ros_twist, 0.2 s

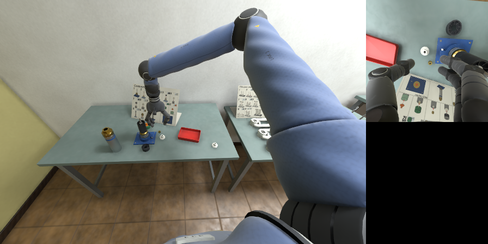R 779 -39 154, 0 0 -100, 24 97 0, 59, tips 0 -41 176, 15 40 178, -15 40 178. Base. Head -16 41. Camera 138 -28 707, 72 -21 -66, -28 -96 0

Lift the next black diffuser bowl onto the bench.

twist: {linear: {x: 0.028, y: 0.110, z: 0.207}, angular: {x: 0.00, y: 0.00, z: 0.00}}
gripper: {position: 0.059}
thumb: {thumb_x: 0.000, thumb_y: 0.000, thumb_z: 0.000}
index: {index_x: 0.000, index_y: 0.000, index_z: 0.000}
middle: {middle_x: 0.000, middle_y: 0.000, middle_z: 0.000}
cmd_vel: {linear: {x: 0.000, y: 0.000}, angular: {z: 0.00}}
head: {pan: 0.00, tilt: 0.00}
